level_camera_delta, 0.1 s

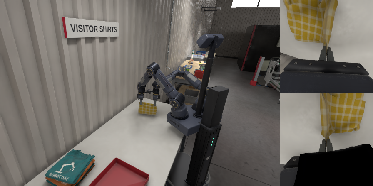R 191 731 1430, 1 100 5, 18 -5 98, 3. L 44 744 1458, 1 100 5, -18 5 -98, 3. Base. Camera 889, 2 39 92, 100 -4 0

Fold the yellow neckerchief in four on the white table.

R499509492499500500502 L498508492499500500499 B500500500
